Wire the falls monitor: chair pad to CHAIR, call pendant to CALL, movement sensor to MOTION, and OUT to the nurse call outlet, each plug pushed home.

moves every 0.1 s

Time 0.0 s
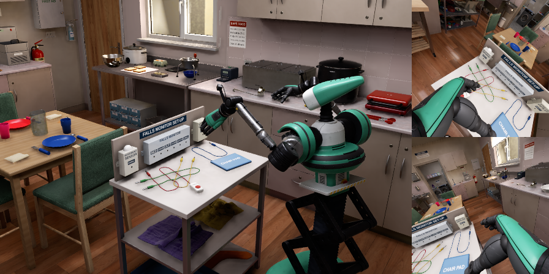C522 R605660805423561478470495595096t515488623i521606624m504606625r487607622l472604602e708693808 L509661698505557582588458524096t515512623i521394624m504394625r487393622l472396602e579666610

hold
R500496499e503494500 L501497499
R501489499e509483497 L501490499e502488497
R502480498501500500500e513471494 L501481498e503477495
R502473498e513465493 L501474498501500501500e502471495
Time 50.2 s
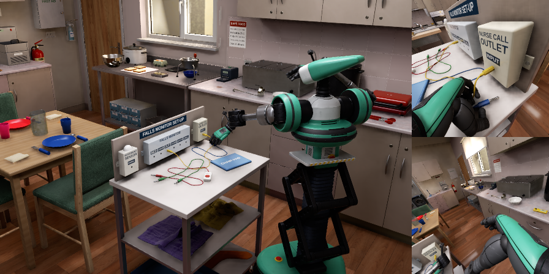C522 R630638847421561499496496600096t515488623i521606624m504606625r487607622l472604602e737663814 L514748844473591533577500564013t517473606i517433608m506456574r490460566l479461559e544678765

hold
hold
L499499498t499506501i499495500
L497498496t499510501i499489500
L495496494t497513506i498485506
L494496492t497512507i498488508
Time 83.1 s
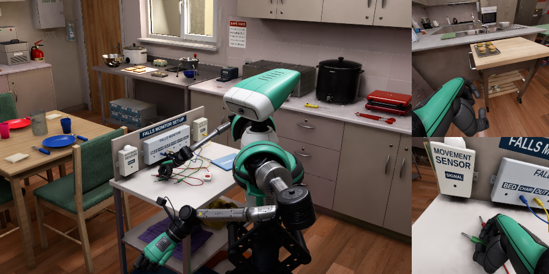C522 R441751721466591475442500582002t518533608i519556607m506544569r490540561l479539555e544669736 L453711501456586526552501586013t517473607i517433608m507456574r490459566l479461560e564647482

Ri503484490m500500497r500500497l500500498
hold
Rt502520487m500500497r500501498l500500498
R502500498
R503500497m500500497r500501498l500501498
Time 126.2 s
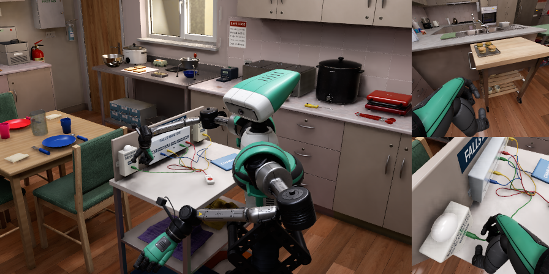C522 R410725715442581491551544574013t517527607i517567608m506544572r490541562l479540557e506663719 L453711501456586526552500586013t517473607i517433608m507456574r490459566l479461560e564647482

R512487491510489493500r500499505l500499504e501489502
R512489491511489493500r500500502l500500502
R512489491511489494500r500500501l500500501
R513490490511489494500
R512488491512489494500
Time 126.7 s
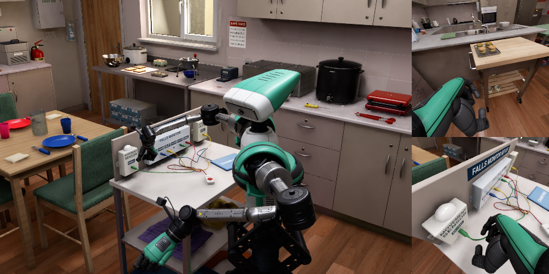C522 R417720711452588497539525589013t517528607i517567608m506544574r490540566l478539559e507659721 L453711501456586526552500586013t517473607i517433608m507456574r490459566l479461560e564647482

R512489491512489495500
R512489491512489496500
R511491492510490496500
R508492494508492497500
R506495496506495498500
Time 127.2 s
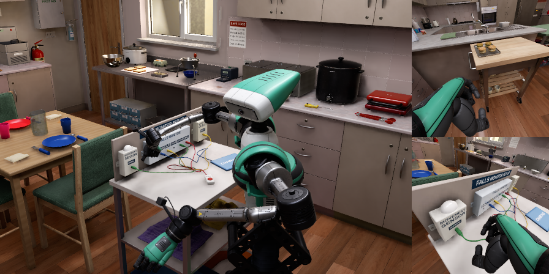C522 R423714707458591507522503597013t517528607i517567608m506544574r490540566l478539559e508656722 L453711501456586526552500586013t517473607i517433608m507456574r490459566l479461560e564647482

R504497497504497499500
hold
hold
hold
hold
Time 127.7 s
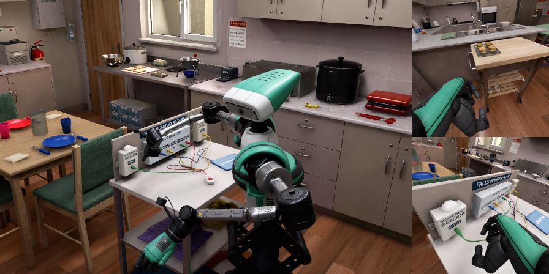C522 R424714707459591508521500598013t517528607i517567608m506544574r490540566l478539559e509656722 L453711501456586526552500586013t517473607i517433608m507456574r490459566l479461560e564647482

hold
hold
hold
hold
hold
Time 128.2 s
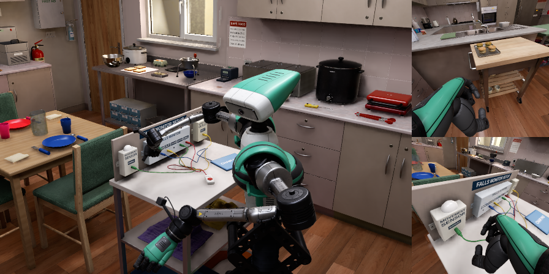C522 R424714707459591508521500598013t517528607i517567608m506544574r490540566l478539559e509656722 L453711501456586526552500586013t517473607i517433608m507456574r490459566l479461560e564647482

done
